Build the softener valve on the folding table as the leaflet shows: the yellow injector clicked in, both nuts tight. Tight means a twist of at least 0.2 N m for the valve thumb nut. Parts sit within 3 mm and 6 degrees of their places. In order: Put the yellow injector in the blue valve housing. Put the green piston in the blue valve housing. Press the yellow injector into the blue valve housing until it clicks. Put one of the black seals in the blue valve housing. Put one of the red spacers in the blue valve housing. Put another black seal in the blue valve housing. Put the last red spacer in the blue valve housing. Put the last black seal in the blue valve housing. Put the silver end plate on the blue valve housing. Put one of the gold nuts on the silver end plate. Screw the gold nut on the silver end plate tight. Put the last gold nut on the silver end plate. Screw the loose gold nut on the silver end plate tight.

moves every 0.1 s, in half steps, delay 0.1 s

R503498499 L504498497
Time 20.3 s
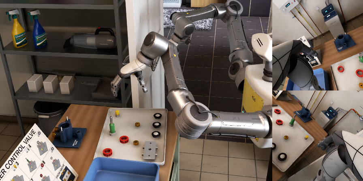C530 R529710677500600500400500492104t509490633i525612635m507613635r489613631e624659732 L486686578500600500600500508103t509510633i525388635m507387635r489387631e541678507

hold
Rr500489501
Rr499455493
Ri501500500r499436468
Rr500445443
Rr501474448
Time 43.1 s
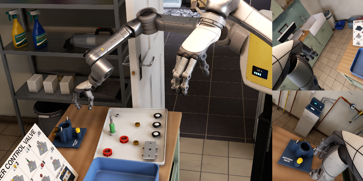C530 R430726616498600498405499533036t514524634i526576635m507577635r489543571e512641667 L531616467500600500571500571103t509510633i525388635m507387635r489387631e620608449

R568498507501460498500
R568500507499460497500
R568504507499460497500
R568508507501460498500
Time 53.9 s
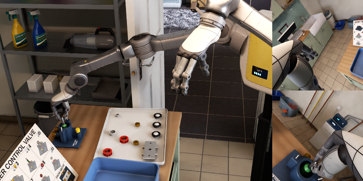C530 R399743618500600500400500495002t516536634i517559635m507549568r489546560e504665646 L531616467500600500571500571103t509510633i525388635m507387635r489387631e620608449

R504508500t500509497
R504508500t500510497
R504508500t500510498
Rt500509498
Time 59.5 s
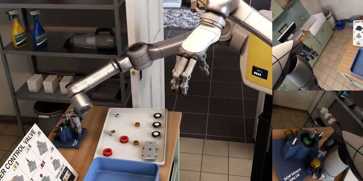C530 R417758615500600500461500592016t515528634i517574635m507547580r489543571e499669626 L531616467500600500571500571103t509510633i525388635m507387635r489387631e620608449

Rt501503500i500496500
Rt501503500i500496500
Rt501503500i500495500
Rt501504500i500495500
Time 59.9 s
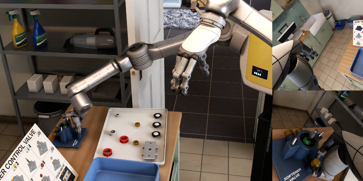C530 R417758615500600500461500592011t515531634i517570635m507547580r489543571e499669626 L531616467500600500571500571103t509510633i525388635m507387635r489387631e620608449

Rt500499500i500495500
Rt500501500i500499500
Rt501513496i502487495m500500498r500500499
Rt503527491i504477490m500500496r500500497
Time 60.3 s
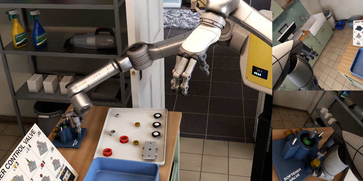C530 R417758615500600500461500592010t515531634i517566636m507547580r489543571e499669626 L531616467500600500571500571103t509510633i525388635m507387635r489387631e620608449

Rt504534486i506469485
Rt504533486i506471486m500500497r500500497
Rt504533486i506470486m500500497r500500497
Rt504532486m500500497r500500497
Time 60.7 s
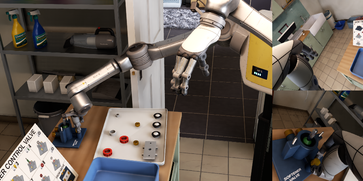C530 R417758615500600500461500592006t516534634i517565635m507547576r489543568e499669626 L531616467500600500571500571103t509510633i525388635m507387635r489387631e620608449

R504498502t503532487m500500497r500500497
R504502502t503532487m500500497r500501497
R504504500t503532487m500500497r500501497
R504506500t503532487m500500497r500501497
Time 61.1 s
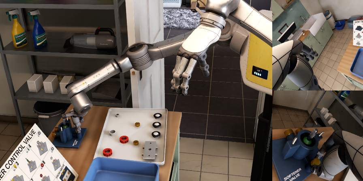C530 R417758615500600500461500592006t516534634i517565635m507548572r489544564e499669626 L532616467500600500571500571103t509510633i525388635m507387635r489387631e620608449

R504510502t503532486m500500497r500501498
R504512502t503532487m500500497r500501498
R504512502t503532487m500501498r500501499
Rt503532487r500502499
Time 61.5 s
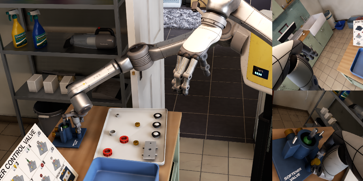C530 R417758615499600500461500592006t516534634i517565635m507548569r489545561e499669625 L532616467500600500571500571103t509510633i525388635m507387635r489387631e620608449

Rt503532487
Rt503532487
Rt503532487
R504510502t501517495i503484495
R504506500t500501500i500499500
R504502500t500499500i500501500
R504500502
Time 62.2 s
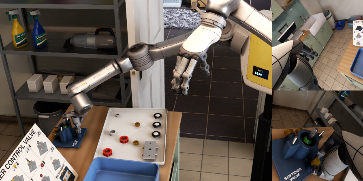C530 R417758615499600500461500592008t516533634i517566635m507548568r489547560e499669625 L532616467500600500571500571103t509510633i525388635m507387635r489387631e620608449

R504498500t500500499i500501500
Rt500500499
Rt500497500i500505500m500500501
Rt499493500i500511500m500501504r500498505
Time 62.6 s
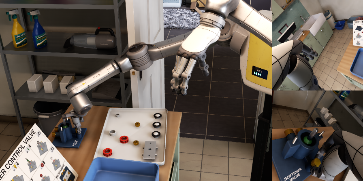C530 R417758615500600500461500592011t515531633i517567635m507549568r489547560e499669626 L531616467500600500571500571103t509510633i525388635m507387635r489387631e620608449

Rt498490500i499514500m500500505r500497507
Rt499493500i499509500m499500506r500497507
Rm499499506r500499506
Rm500499505r500499504
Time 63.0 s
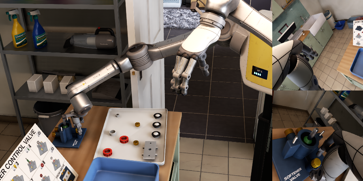C530 R417759615500600500461500592027t514522634i516580635m507548574r489544567e499669626 L531616467500600500571500571103t509510633i525388635m507387635r489387631e620608449

Rm500499504r500500503
Rm500499503
Rm500500502
R504496500
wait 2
R504488500500506500500t499498500i500502500
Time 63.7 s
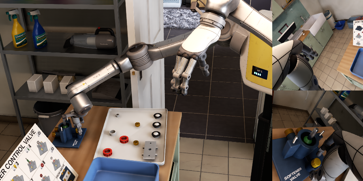C530 R417759615500600500461500592026t514521634i516580635m507547580r489544571e499669626 L531616467500600500571500571103t509510633i525388635m507387635r489387631e620608449

R504478500500512500500t499494500i500506500
R504466500500520500500
R504458500500526500500
R504448500501532498500
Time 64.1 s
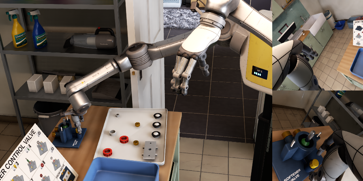C530 R417755615500600500468500595033t513517634i516585635m507547580r489544571e498668625 L531616467500600500571500571103t509510633i525388635m507387635r489387631e620608449

R503440499501538498500
R504438500500540500500
R510440498500540500500
R524446501503540499500
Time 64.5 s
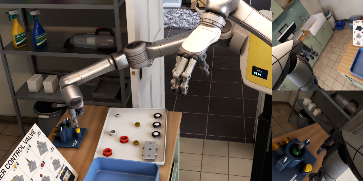C530 R417744615500600500493500600035t513515634i516586635m507547580r489544571e496663618 L531616467500600500571500571103t509510633i525388635m507387635r489387631e620608449

R540454500501540498500
R554466500501540498500
R560478500501540498500e505508522
R563486500501540498500
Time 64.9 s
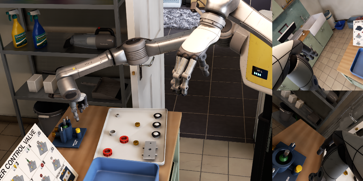C530 R423735614500600500521500598035t513515634i516586635m507547580r489544571e495659619 L531616467500600500571500571103t509510633i525388635m507387635r489387631e620608449

R565494499501540498500
R565496499499540497500
R565498499499540497500
R563498498499540497500e506502521
